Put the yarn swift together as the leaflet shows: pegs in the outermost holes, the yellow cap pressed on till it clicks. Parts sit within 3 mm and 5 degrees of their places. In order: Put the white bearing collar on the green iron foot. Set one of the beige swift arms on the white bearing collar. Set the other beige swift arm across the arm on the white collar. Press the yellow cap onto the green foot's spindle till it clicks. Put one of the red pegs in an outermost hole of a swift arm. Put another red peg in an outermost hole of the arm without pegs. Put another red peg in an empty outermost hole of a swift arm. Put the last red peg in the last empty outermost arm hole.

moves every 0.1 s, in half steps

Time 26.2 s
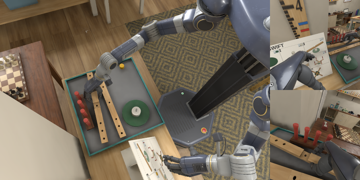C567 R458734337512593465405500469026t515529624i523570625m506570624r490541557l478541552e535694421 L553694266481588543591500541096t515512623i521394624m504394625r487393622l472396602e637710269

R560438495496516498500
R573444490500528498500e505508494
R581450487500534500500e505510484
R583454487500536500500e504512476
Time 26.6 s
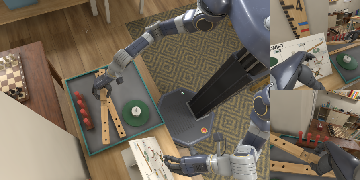C567 R472721335505592462401500487026t515529624i523570625m506570624r490543556l478542551e541698423 L553694266481588543591500541096t515512623i521394624m504394625r487393622l472396602e637710269

R585460487500536500500e499512466
R587466489500534500500e495510460
R591474488500534500500e492510454
R593482486502536500500e488506447
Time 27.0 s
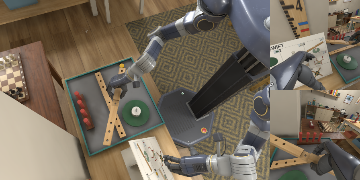C567 R490712332493592461401499515026t515529624i523570625m506570624r490543556l478542551e544703417 L553694266481588543591500541096t515512623i521394624m504394625r487393622l472396602e637710269

R595492484502536500500e489504439
R595502484502534500500e493506438
R593514486502526500500e500508446
R583522487502518500500e507510459
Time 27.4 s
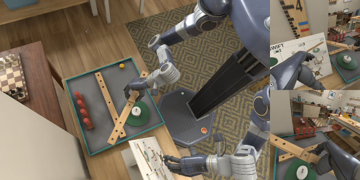C567 R510712329484592465408499539026t515529624i523570625m506570624r490543556l478542551e545705405 L553694266481588543591500541096t515512623i521394624m504394625r487393622l472396602e637710270

R555526491e510508477
R528526498e508506495
R510516501
R504506504
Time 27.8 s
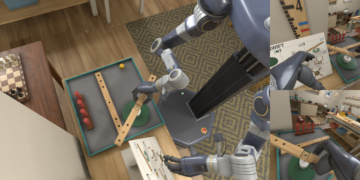C567 R517716328483592466409499542026t515529624i523570625m506570624r490543556l478542551e548708403 L553694266481588543591500541096t515512623i521394624m504394625r487393622l472396602e637710270

hold
hold
R504502502498500500500
hold
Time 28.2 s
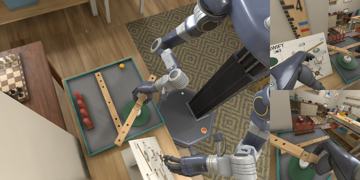C567 R517717328483592465409499542026t515529624i523570625m506570624r490543556l478542551e548708403 L553694266481588543591500541096t515512623i521394624m504394625r487393622l472396602e637710270

R502502504
R500506504
R502510502502500500500
R502510502
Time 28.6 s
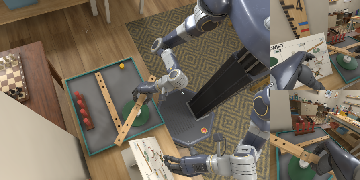C567 R517717328483592465409499542026t515529624i523570625m506570624r490543556l478542551e549708404 L553694266481588543591500541096t515512623i521394624m504394625r487393622l472396602e637710270

R502510504502500500500
R502512504
R502512504
R502510504
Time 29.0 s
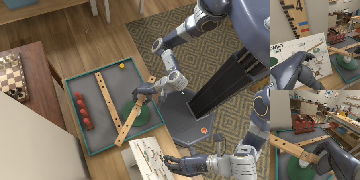C567 R517720328484593467409499542026t515529624i523570625m506570624r490543556l478542551e550709404 L553694266481588543591500541096t515512623i521394624m504394625r487393622l472396602e637710270

R502508502
hold
hold
R504502502
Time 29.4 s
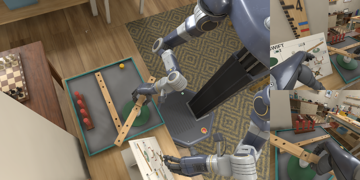C567 R517721328484593467409499542026t515529624i523570625m506570624r490543556l478542551e550709404 L553694266481588543591500541096t515512623i521394624m504394625r487393622l472396602e637710270

hold
R504504506
hold
R500502504
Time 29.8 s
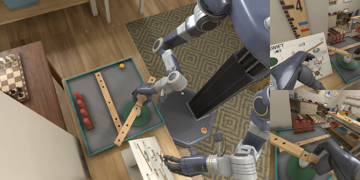C567 R517721328484593467409499542026t515529624i523570625m506570625r490543556l478542551e551709405 L553694266481588543591500541096t515512623i521394624m504394625r487393622l472396602e637710270

R500502502
R502504502
R504508502
R504510502
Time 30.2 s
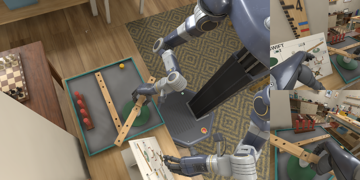C567 R517722328484593467409499542026t515529624i523570625m506570624r490543556l478542551e551709405 L553694266481588543591500541096t515512623i521394624m504394625r487393622l472396602e637710270

R504512504
R502512504
R502512502
R504510502
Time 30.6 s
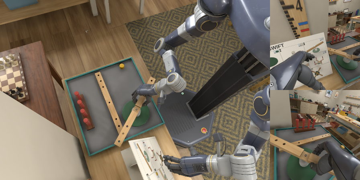C567 R517724328484593467409499542026t515529624i523570625m506570624r490543556l478542551e553710406 L553694266481588543591500541096t515512623i521394624m504394625r487393622l472396602e637710270

R504512504e488494501
R502514504
R502512504
R504512504
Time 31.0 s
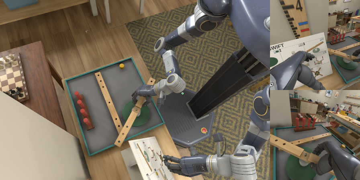C567 R517727328484593467409499542026t515529624i523570625m506570624r490543556l478542551e553710407 L553694266481588543591500541096t515512623i521394624m504394625r487393622l472396602e637710269

R504512504
R502512504t503536483i499479493m499481492
R502508504
R502504502
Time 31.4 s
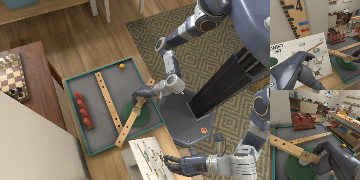C567 R517729328484593467409499542026t515529624i524570625m505570624r490543556l478542551e555711407 L553694266481588543591500541096t515512623i521394624m504394625r487393622l472396602e637710269

R504502502500498500500
hold
hold
Rt501519494i499489498m500490497
Rt501500500i500499500m500499500
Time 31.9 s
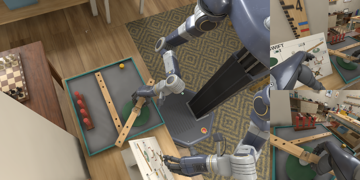C567 R517729328484593467409499542026t515529624i524570625m505570624r490543556l478542551e555711407 L553694266481588543591500541096t515512623i521394624m504394625r487393622l472396602e637710269

R504500504t500499500i500501500m500501500
Rt500498500i500502500m500503500
Rt499497500i500503500m500504500
Rt499491500i500506500m500507500r500499502l500499501
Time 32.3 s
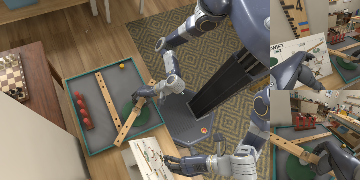C567 R517728328484593467409499542031t515526624i524573626m505572625r490543556l478542551e555711408 L553694266481588543591500541096t515512623i521394624m504394625r487393622l472396602e637710270

Rt500491500m501504500r500497503l501498505
Rt500494500i500502499m501501500r500498506l500499503
Ri500498499r500499504l501498505
Ri500498500l500500503
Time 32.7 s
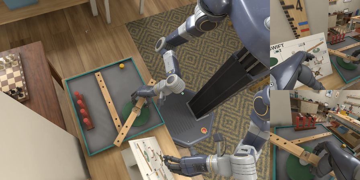C567 R517728328484593467409499542044t515518624i524576625m506576625r490541561l478541555e555711408 L553694266481588543591500541096t515512623i521394624m504394625r487393622l472396602e637710270

R500504506r500500502
Rr500500502l500500502
R502504506r500500502
Rr500500502
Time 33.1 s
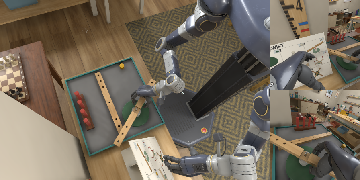C567 R517729328484593467409499542043t515518624i524576625m506576625r490541563l478540558e555711408 L553694266481588543591500541096t515512623i521394624m504394625r487393622l472396602e637710269

Rr500500502l501500501
Rr500500502
R502496504
R502484506l500499501
R499468510500498500500
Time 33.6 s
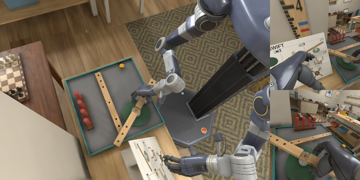C567 R517728328484593467409499542043t515518624i524576625m506576625r490541565l479540559e554711407 L553694266481588543591500541096t515512623i521394624m504394625r487393622l472396602e637710269

R485452517500494500500
R468454523502486500500e459476513
R448476526502474500500e469476539
R436496525502466500500e482480554
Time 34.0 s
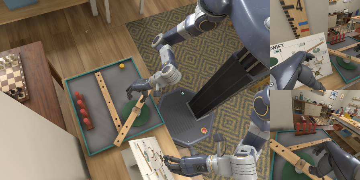C567 R509718332488593466405499531043t515518624i524576625m506576625r490540566l478539560e550707412 L553694266481588543591500541096t515512623i521394624m504394625r487393622l472396602e637710270

R434502526502462500500e484478551
R436502525502462500500e482474548
R436502525502464502500e475468542
R436504523502464502500e469464539
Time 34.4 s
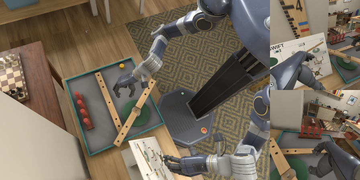C567 R495718337498594466400499503043t515518624i524575625m506576625r490540566l478539560e548703424 L553694266481588543591500541096t515512623i521394624m504394625r487393622l472396602e637710270

R436504523500462500500
R438506523500462500500
R438512523502464500500
R440522521502466500500
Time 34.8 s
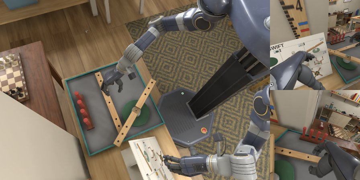C567 R482719341507594468403500477043t515518624i524576625m506576625r490540566l478539560e543695432 L553694266481588543591500541096t515512623i521394624m504394625r487393622l472396602e637710270

R443536519500470500500
R457544514500480500500
R481542508
R498530502500498502500
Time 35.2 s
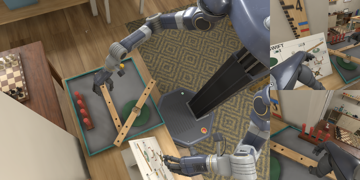C567 R471727344514595471409500460043t515518624i524576625m506576625r490540566l478539560e540693432 L553694266481588543591500541096t515512623i521394624m504394625r487393622l472396602e637710270

R504516500
Re479488488
hold
hold
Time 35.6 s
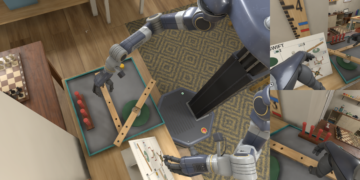C567 R471730344513595471409500459043t515518624i524575625m506576625r490540566l478539560e541693432 L553694266481588543591500541096t515512623i521394624m504394625r487393622l472396602e637710270

R506512500
R508526495500500498500
R510536495
R508538495t500503500i500498500m500498500
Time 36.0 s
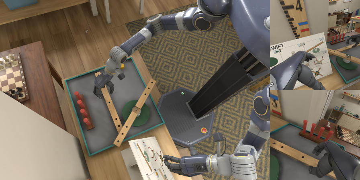C567 R471734343514595470409501459043t515518624i524576625m506576625r490540566l478539560e542695431 L553694266481588543591500541096t515512623i521394624m504394625r487393622l472396602e637710270

R508534497t501506500i499496500l500500499
R508526497t500502500i500498500l501500500
R506516501t501507499i499496499m500497499l501500499
Rt500499500i500501500m500500501l501500500
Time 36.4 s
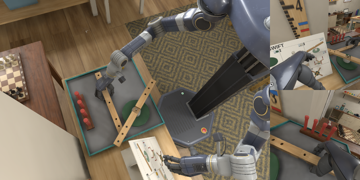C567 R472739342514595470409501459037t515521624i524573625m506574625r490540566l479539559e543697430 L553694266481588543591500541096t515512623i521394624m504394625r487393622l472396602e637710270

hold
Rt500501501i500497501m500498501
Ri500495500m500495500
Rt500504500i500494500m500494500
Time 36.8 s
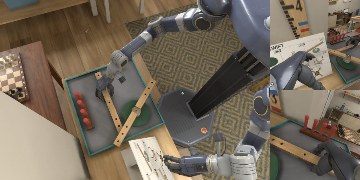C567 R472740342514595470409500459031t515524625i524570626m506570625r490540566l479539559e544697430 L553694266481588543591500541096t515512623i521394624m504394625r487393622l472396602e637710270

Rt500505500i500498500m500495500
Rt500501500m500499500
Rt501516496i499492498m500493497r500500499l500500499
Rt503531489i498484495m499486494r500500497l500500498
Rt504541481i497478492m499480491l500500497
Rt504539482r500500497
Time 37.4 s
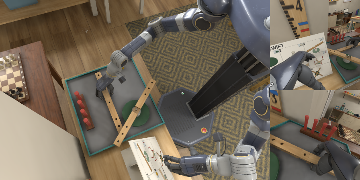C567 R472740342514595470409500459026t515527624i523568625m506568625r490540563l479539557e544697430 L553694266481588543591500541096t515512623i521394624m504394625r487393622l472396602e637710270

Rt505539482i498478492m500480491r500500497l501501497
hold
Rr500500497l501501498
Rr500500497l500500498
hold
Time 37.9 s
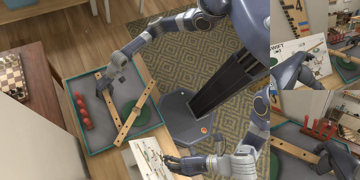C567 R472740342514595470409501459026t516527624i524568625m508568625r490540560l479540554e544697430 L553694266481588543591500541096t515512623i521394624m504394625r487393622l472396602e637710270

Rr500501497l500500498
R504498500
R506498498
Rr499501499l500501499
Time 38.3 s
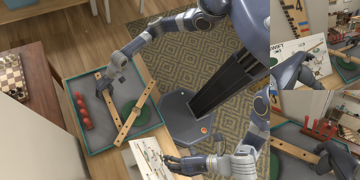C567 R472739342514595470409501459026t515527624i524567625m508568625r490541557l479540552e543697429 L553694266481588543591500541096t515512623i521394624m504394625r487393622l472396602e637710270

hold
hold
R502494504496502498500t505539482r500502499l500501499
R501488508492504497500
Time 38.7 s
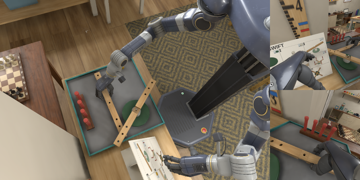C567 R472739342514594468408501460026t516527624i524567625m508568625r490543556l478541551e543697430 L553694266481588543591500541096t515512623i521394624m504394625r487393622l472396602e637710270

R499488512490512497500
R499492514492520497500
R497492514496524498500e491500489
R499490510498522500500e485496489
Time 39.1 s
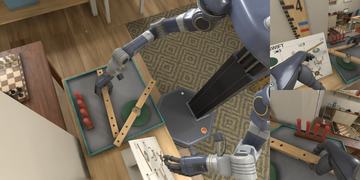C567 R470736344510592462403500474026t516527624i524567625m508568625r490543556l478542551e547699430 L553694266481588543591500541096t515512623i521394624m504394625r487393622l472396602e637710270

R501486508500514500500
R502482506500506500500
R504478502
R504472502
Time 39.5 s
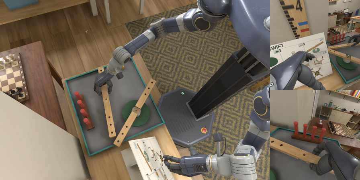C567 R470732345508592461402500479026t515527624i524567625m508568625r490543556l478542551e547699430 L553694266481588543591500541096t515512623i521394624m504394625r487393622l472396602e637710269

R504452502
R508438501500498500500
R528442502500486500500
R548456502500474500500e479474512
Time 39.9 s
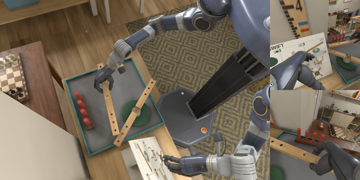C567 R472721345510592462403500475026t516527624i524567625m508568625r490543556l478542551e544695432 L553694266481588543591500541096t515512623i521394624m504394625r487393622l472396602e637710269

R554470503500468498500t506539481e485478515
R554480501500466498500e487482509
R554486498500466500500e486484505
R554488494498466500500e484486501
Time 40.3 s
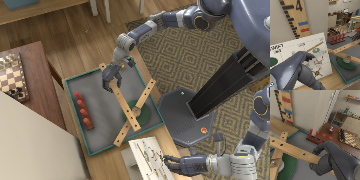C567 R484715345519592466412500452026t516527624i524568625m508568625r490543556l478542551e545693437 L553694266481588543591500541096t515512623i521394624m504394625r487393622l472396602e637710270

R553490486498464498500e477486494
R550492478500464498500e469484487
R546494468500466500500e460482477
R541496460500466500500
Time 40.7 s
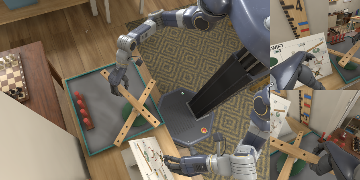C567 R496713339528592473431500428026t516527624i524568625m508568625r490543556l478542551e542691437 L553694266481588543591500541096t515512623i521394624m504394625r487393622l472396602e637710269

R534498455500466498500
R530502451500466498500
R528510448500472500500
R528518448498480500500
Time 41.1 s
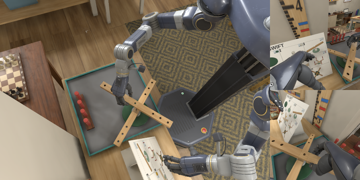C567 R501714329534592480448501415026t516527624i524568625m508568625r490543556l478542551e535689430 L553694266481588543591500541096t515512623i521394624m504394625r487393622l472396602e637710269

R521524466498490500500
R513524487e486498477
R506514500500500500500e487494485
R502504504
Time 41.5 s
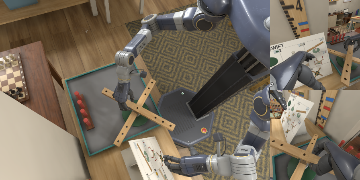C567 R504718324535592481452500412026t516527624i524568625m508568625r490543556l478542551e534690427 L553694266481588543591500541096t515512623i521394624m504394625r487393622l472396602e637710269

hold
hold
hold
hold
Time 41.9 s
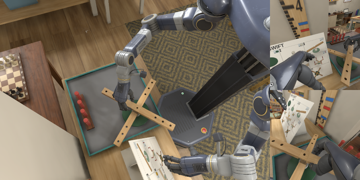C567 R504718324535592481452500412026t516527624i524568625m508568625r490543556l478542551e534690427 L553694266481588543591500541096t515512623i521394624m504394625r487393622l472396602e637710269

R504504504
R502506504
R502508504
R502510504502500502500
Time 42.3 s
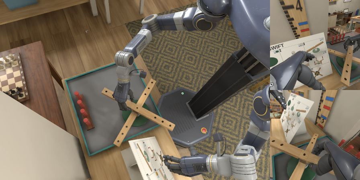C567 R504719325535592481452500412026t516527624i524568625m508568625r490543556l478542551e535690427 L553694266481588543591500541096t515512623i521394624m504394625r487393622l472396602e637710269

R502512504
R502510504502500502500
R502510504
R502510504
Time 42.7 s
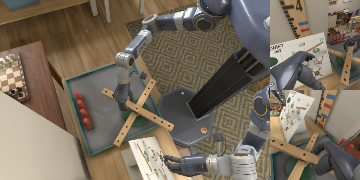C567 R503722325534593483452501412026t516527624i524568625m508568625r490543556l478542551e535691427 L553694266481588543591500541096t515512623i521394624m504394625r487393622l472396602e637710269

R502510504
R502508504
R502506502
hold
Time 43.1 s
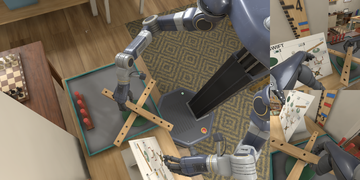C567 R503724325534593483452501412026t516527624i524568625m508568625r490543556l478542551e536691427 L553694266481588543591500541096t515512623i521394624m504394625r487393622l472396602e637710269

R504502500
R506502501
hold
R506500505
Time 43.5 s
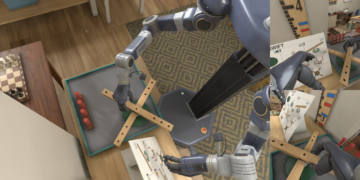C567 R503724325534593483452501412026t516527624i524568625m508568625r490543556l478542551e536692427 L553694266481588543591500541096t515512623i521394624m504394625r487393622l472396602e637710269

R504500504
R502502502
R502504502
R504504502
